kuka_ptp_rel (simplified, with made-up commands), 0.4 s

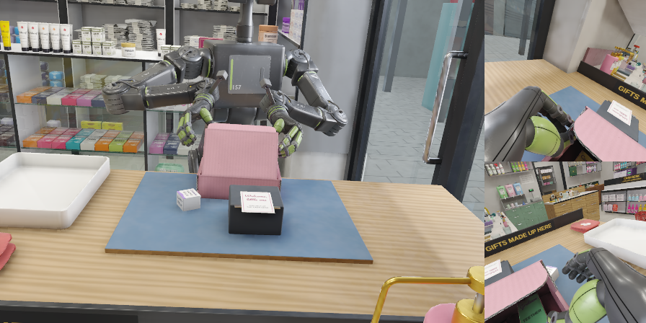R joints 56 58 -65 137 7 -103 142, 494 -266 999, 76 18 -62, 34 -92 16, 61, tips 15 9 124, 21 85 125, 4 84 125, -12 85 122, -27 86 109. L joints 58 8 -67 98 -5 -81 128, 593 -77 992, 60 -59 -54, -75 -64 -13, 0, tips 16 -37 124, 22 -53 127, 4 -49 123, -12 -46 121, -27 -49 109. Torso joints 386. Base. Camera 1586 -534 1357, -88 31 -35, 31 95 6

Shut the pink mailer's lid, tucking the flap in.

R: PTP_REL {A1 5.59, A2 10.82, A3 5.97, A4 -3.03, A5 18.45, A6 14.65, A7 -17.84}
R: GRIP(60.2)
R: SET_index({index_x 0.1, index_y -1.1, index_z 0.4})
L: PTP_REL {A1 -0.02, A2 0.10, A3 0.04, A4 -0.01, A5 0.05, A6 0.11, A7 0.01}
